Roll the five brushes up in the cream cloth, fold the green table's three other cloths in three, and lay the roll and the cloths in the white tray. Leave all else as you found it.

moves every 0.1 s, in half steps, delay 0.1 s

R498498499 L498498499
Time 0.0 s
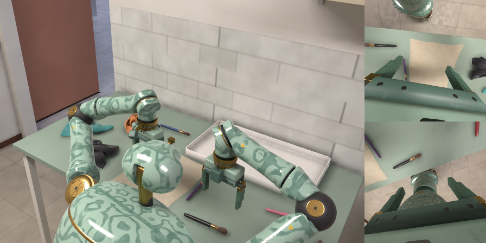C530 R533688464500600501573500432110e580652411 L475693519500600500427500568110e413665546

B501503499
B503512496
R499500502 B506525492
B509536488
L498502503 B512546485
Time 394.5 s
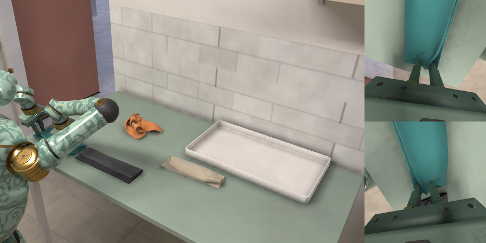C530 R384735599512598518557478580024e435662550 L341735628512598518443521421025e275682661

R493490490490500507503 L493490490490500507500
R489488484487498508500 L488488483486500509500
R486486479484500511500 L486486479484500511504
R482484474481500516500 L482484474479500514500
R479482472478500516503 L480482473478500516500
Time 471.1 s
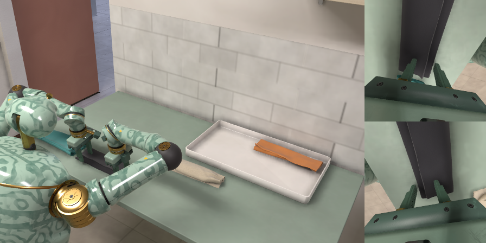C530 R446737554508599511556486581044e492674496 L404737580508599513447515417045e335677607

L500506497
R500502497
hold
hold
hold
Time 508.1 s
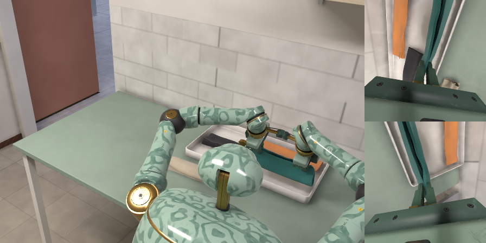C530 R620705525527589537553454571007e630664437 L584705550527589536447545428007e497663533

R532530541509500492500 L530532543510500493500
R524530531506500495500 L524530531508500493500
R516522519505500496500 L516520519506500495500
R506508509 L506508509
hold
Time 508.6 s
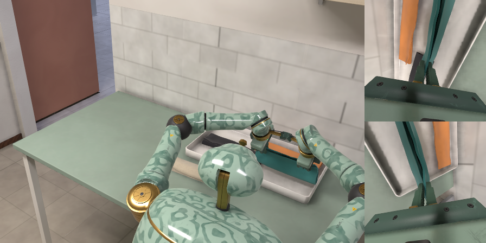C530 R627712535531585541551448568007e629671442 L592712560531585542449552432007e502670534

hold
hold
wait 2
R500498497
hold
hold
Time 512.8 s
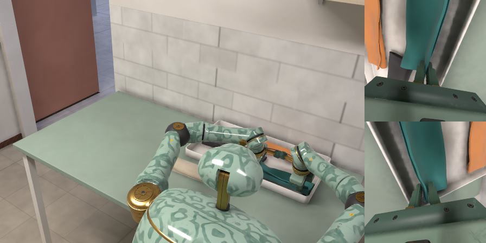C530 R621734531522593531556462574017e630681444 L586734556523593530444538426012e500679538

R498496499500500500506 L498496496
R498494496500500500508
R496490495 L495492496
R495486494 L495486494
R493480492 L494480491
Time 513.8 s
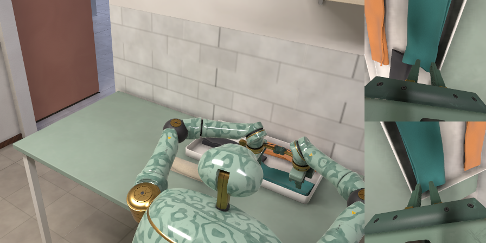C530 R619727528522593529556464575026e630676443 L584727552522593529444536425026e498675537

R484456478492500507500 L484458478492500507500
R482454477490500507509 L484454475490500507509
R481454476490500507500 L482454474488500509500
R482454477490500507504 L482454477488500509504
R486462482490500507500 L487462480491500506500
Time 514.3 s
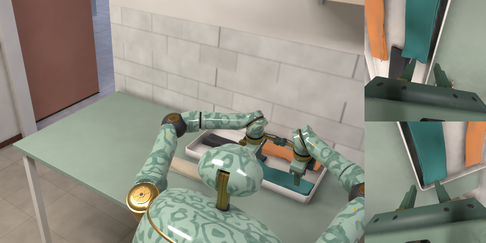C530 R615716522516596522558473577046e629669441 L579716547516596521442527423046e497667535

R490474487494500505500 L491474486494500505500
R493486492496500502500 L493486492
hold
hold
hold
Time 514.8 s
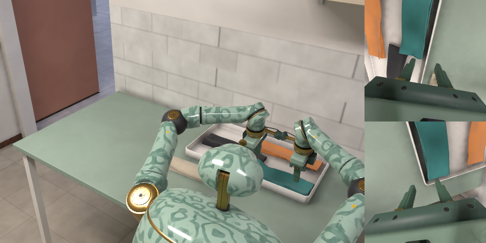C530 R613710519513598516559479578050e627665441 L577710544512598516441521422050e497664533

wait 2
B500502500
B500510500
B500522500
B501533500
B501543500
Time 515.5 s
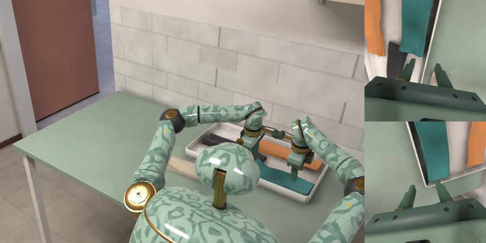C530 R609710522512598517559479578050e623665444 L574710546512598517441520422050e494664536

B501551499
B501558499
B501562500
B501565499
B501565499
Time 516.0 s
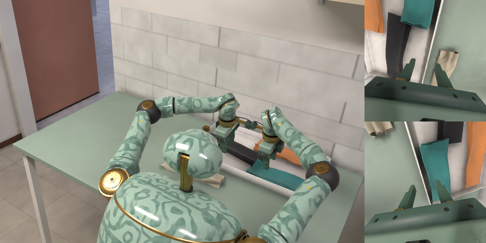C530 R586710540513598516559479578050e601665461 L551710564512598516441521422050e471664553

B501563500
B501559500
B501553499
B501545500
B501535500
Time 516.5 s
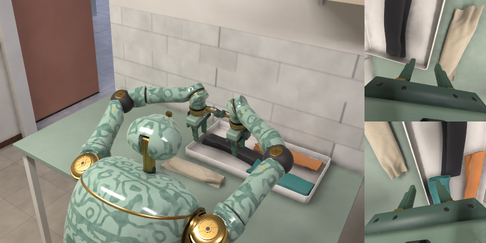C530 R560710560513598516559479578050e575665481 L525710584513598516441521422050e446664574

B501524500
B500513500
hold
hold
hold
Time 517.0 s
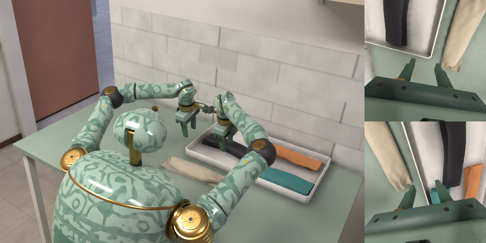C530 R552710566513598516559479578050e566665488 L516710591513598516441520422050e437664581

hold
hold
hold
R494506485498500503507 L486506489498500503509
R488514469494500505521 L469514482494500505526
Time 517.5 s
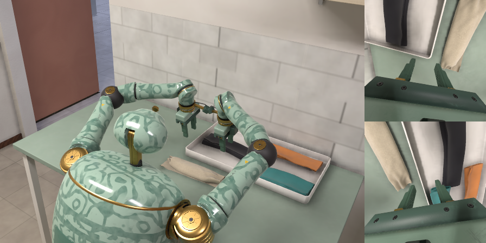C530 R552710566513598516559479578050e566665488 L516710591512598516441521422050e437664581

R482522454491500506500 L455520474491500506500
R478526446490500507513 L445526467490500507517
R477528440488500509500 L440530463488500509500
R479528442487500510506 L440528463487500510507
R482522454490500507500 L453522470490498507500
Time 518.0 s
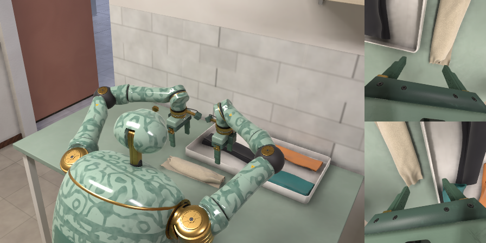C530 R547716554507599508560489579084e572668482 L504716584507599509440511421093e428666584

R487514468494500505500 L467516480494498505500
R493506482 L483508490495500504500
R498502493499500502500
hold
hold
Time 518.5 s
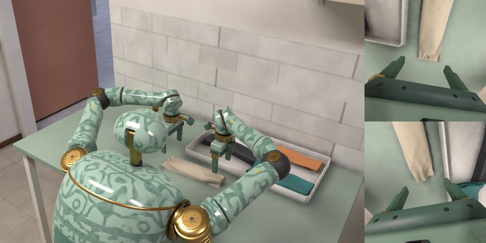C530 R545720547502600503560496580090e575670479 L497720579502600503440503420100e423668585

hold
hold
R499498502
hold
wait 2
R498512499499498502500 L495510496500498500500
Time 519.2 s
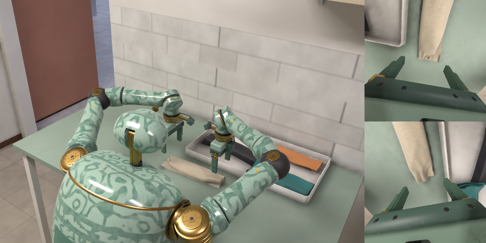C530 R544720547502600503560496580090e574670480 L497720579502600502440503420100e423668585

R499524502496496502500 L492524494499496502500
R500538503496494502500 L490538493498494503500
R499548502496494502497 L489548492498494503503
R498550499499496502500 L492550494499496502500
R499548502499496502500 L495548496
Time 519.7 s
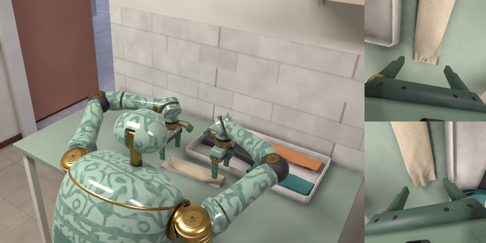C530 R544729548500600500557500582087e575674481 L495729578500600501443501418103e422672587

R500544500 L497544498500498500500
R498538499 L498538499
R500526497 L498526499
R498516499 L498516499
R498506499
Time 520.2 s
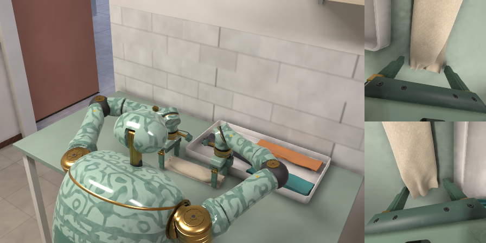C530 R545740548500600499556501583087e576681483 L494739577500600501444501417103e422678588

hold
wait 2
R498500499 L498500499
L498502499
R500502500
L500502500
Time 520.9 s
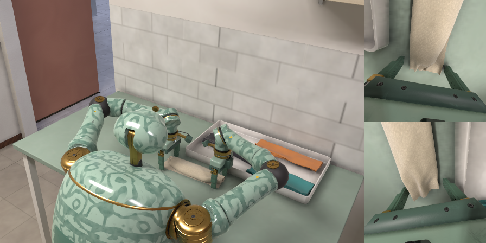C530 R544740548500600500556500583087e576682483 L494740578500600501444501417103e422679589

R498502499
L500502497
R500502497 L500502497
L498502499
hold
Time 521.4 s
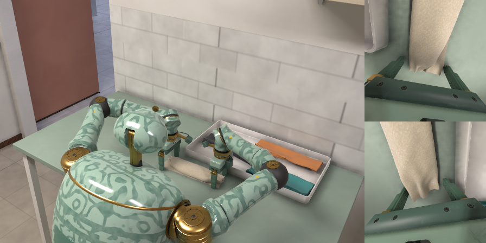C530 R544741548500600500556500583087e576682483 L494741577500600501444501417103e422679589

L498502499
hold
R500502500500502500496 L500502500500500500495
hold
R500502497499500502495 L502500501500500500495
R500502497499500502494
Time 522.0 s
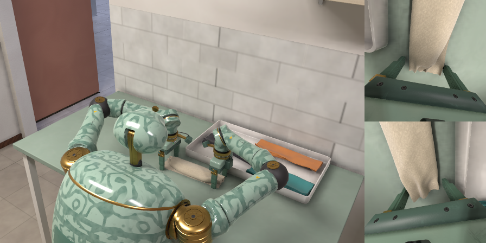C530 R544741548500600500556500583083e576682482 L494741577500600500444500417098e422680589

R500502497498500499495 L502500501500500500495
R500502497498500499495 L502500501
R498502499499500502495 L500500503500500500495
R498500499499500502494 L500500503
R500500500499500502495 L502500501500500500495
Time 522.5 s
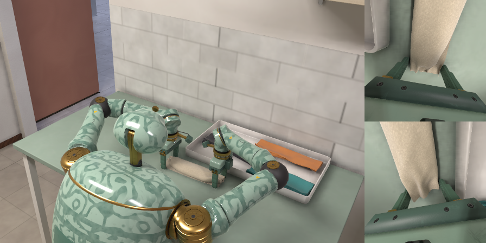C530 R544741548500600500556500583069e576682482 L495741578500600500444500417082e423680589

R500502500499500502495 L503500502
R500502500500500500495 L502500501500500500495
R498502499500500500495 L500500503
R498500499500500500495 L500500503500500500495
hold
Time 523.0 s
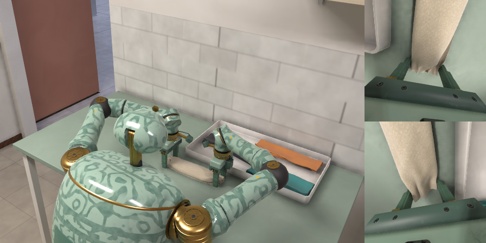C530 R544741548500600500556500583057e576682482 L495741579500600500444500417072e423680589

R498502499499500502495 L502500501502500501495
hold
R498502499500500500495 L502502501500500500495
L500502503
R500502500499500502495 L500502503500500500495
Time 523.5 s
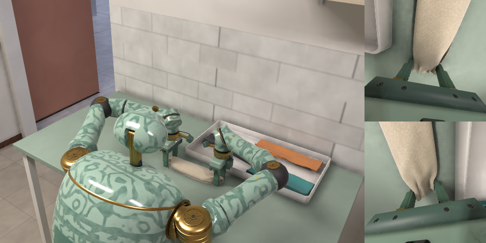C530 R544741548500600500556500583044e576682483 L495741579500600501444500417057e423679589

hold
L500502500500500500495
R500502500500500500500
L500502500501500498495
hold
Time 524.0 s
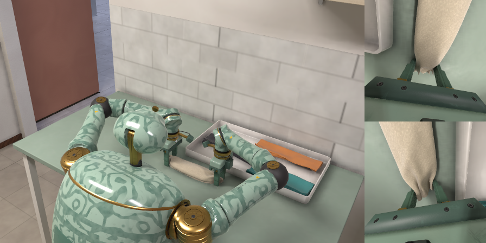C530 R544741548500600500556500583039e576682483 L496741579500600500444500417047e423680589

L500502500500500500497
hold
R500500500 L500500500
R500500500500500500495 L500500500500500500495
hold
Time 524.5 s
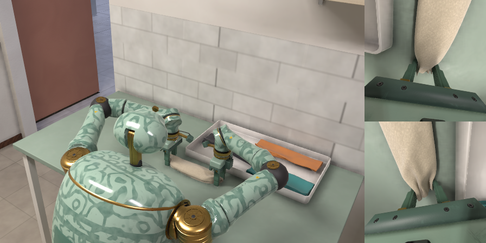C530 R544741548500600500556500583039e576682483 L496741579500600500444500417039e423680589

L500502500
hold
R500502500500500500495 L500502500500500500495
L500500500
R498502499500500500497
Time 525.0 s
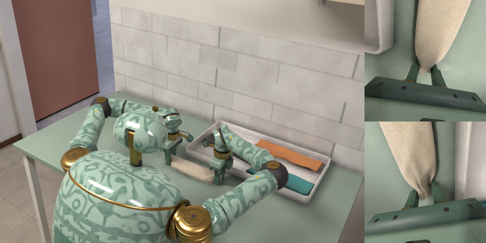C530 R544741548500600500556500583029e576682483 L496741580500600500444500417029e423680589

L500502500
R500500497
hold
R500502500499500502496 L500500500502500501495
hold
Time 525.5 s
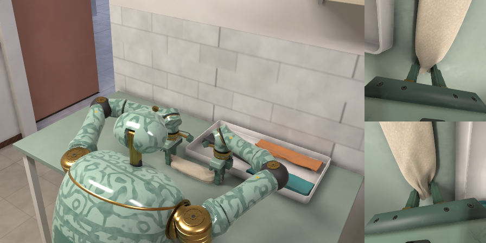C530 R544741548500600500556500583022e576682482 L496741580500600500444500417029e423680589

L500502500500500500497
R500500500
hold
hold
R500502500500500500495 L500500500500500500496
hold
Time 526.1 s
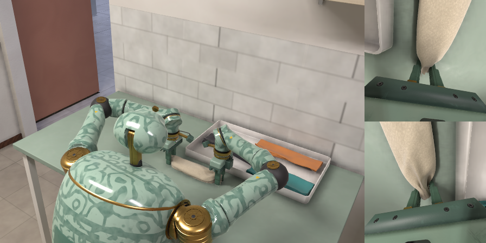C530 R544741548500600500556501583022e576682483 L496741580500600500444500417021e424680589

L500502500
R500500500
hold
hold
R500502500 L500500500
hold
hold
R500500500 L500502500
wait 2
R498502499
L500500500
hold
L500502500
hold
R500500500500500500500
hold
L500500500
R498502499
hold
L500502500
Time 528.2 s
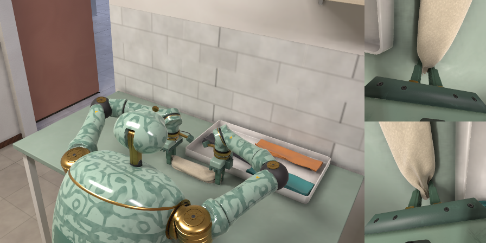C530 R544741548500600500556500583018e576682483 L496741580500600500444500417017e424680589

R498500499
hold
R500502500
hold
L500500500
hold
L498502499
R500500500
hold
hold
R500502500 L500500500
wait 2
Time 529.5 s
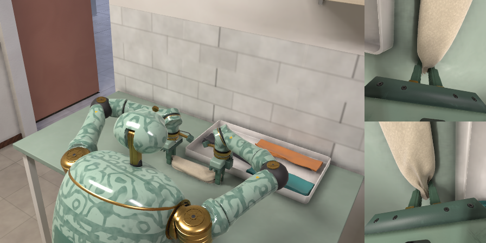C530 R544741548500600500556500583017e576682483 L496741580500600500444500417017e424680589

R500500500500500500495 L498502499500500500495
hold
R498502499500500500497 L500502500500500500497
hold
L499500502
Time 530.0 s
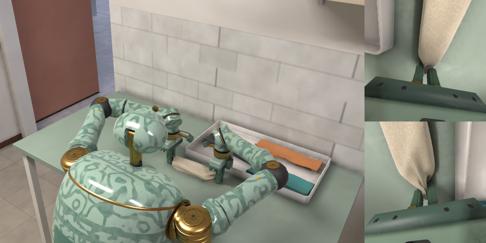C530 R544741548500600500556500583011e576682483 L496741580500600500444500417010e424680589

hold
R500500497500500500497 L500502500500500500497
hold
hold
R500502500 L498500499
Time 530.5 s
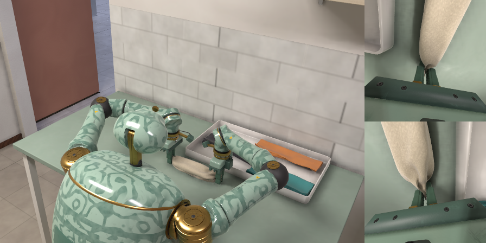C530 R544741548500600500556500583008e576682482 L496741580500600500444500417007e423680589

hold
L500502500500500500496
hold
R500500500 L500500500
hold
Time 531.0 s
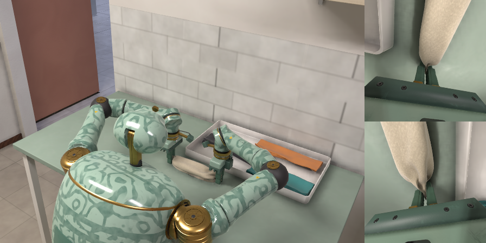C530 R544741548500600500556500583008e576682483 L496741580500600500444500417006e423680589

hold
hold
hold
R498500499500500500497
hold
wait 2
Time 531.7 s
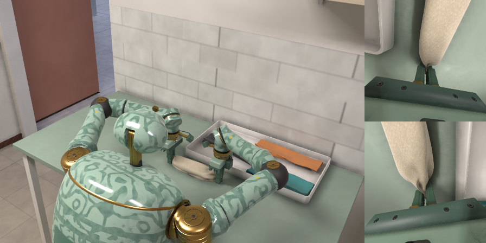C530 R544741548500600500556500583006e576682483 L496741580500600500444500417005e423680589

R501500498500500500497
hold
hold
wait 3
R500496500 L498496499
R500494500 L498494499
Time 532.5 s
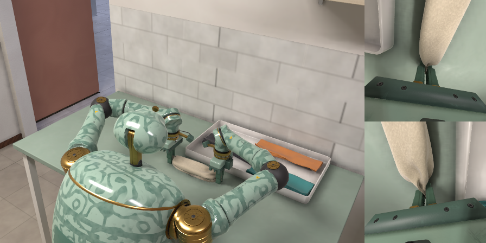C530 R544741548500600500556500583005e576682482 L496741580500600500444500417006e423680589

R498492499 L498490499
R498488499 L500488500
R498486499 L500488500
R500488500 L500488497
R501488498 L500486497
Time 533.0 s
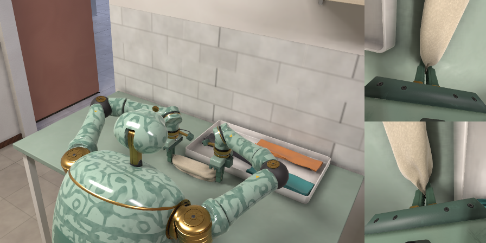C530 R544739548500600500556500583005e576681482 L496739580500600500444500417005e423679588

R500486497 L500486500
R498486499 L500488500
R498488499 L498488499
R498492499 L498490499
R501492498 L498492499
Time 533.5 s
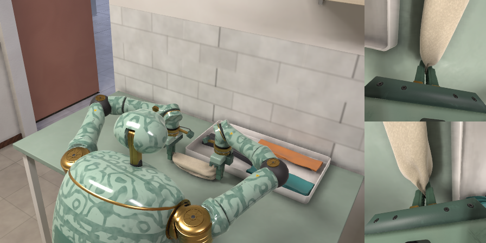C530 R544736548500600500556500583005e576679482 L496736580500600500444500417005e423677588

hold
hold
R498500499
hold
R498498499
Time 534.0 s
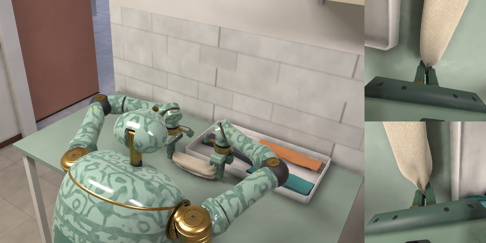C530 R544735548500600500556500583005e576679482 L496735580500600500444500417005e423676588

hold
hold
R500498497
hold
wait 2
R500492500 L501492498
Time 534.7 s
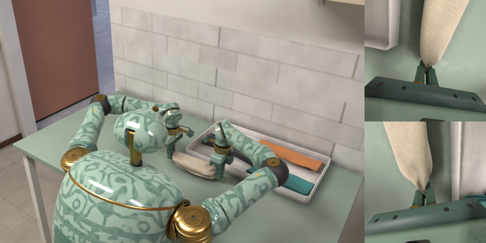C530 R544735548500600500556500583005e576679482 L496735580500600500444500417005e423676588

R500484500 L501482498
R500476500501500498500 L500474500
R500470500 L500470500500498500500
R502468501 L501470498501498498500
R504470501501500498500 L504470501
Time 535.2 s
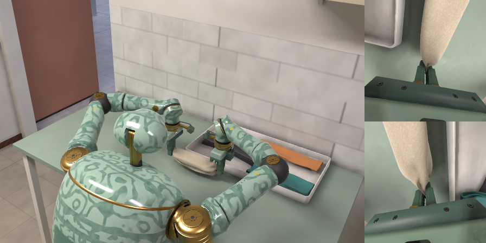C530 R545730548501600500556499583005e575676482 L496730580500600500445500417005e423674587

R506472502 L506472502
R508474503503500500500 L509474504503500500500
R512478507503500500500 L514478508
R518480509504500498500 L517480510501502498500
R520484510 L522484511502502497500
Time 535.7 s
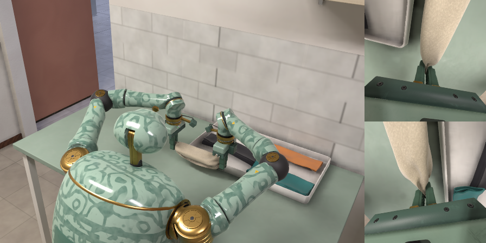C530 R547723550502600502556497583005e574672481 L499723582501600502444502417005e425670586

R522486511501502498500 L523486512504502498500
R522490511502502497500 L524488515
R523492512 L524492515501502498500
R523494512504502498500 L525496514502502497500
R523496512 L526496515504500498500
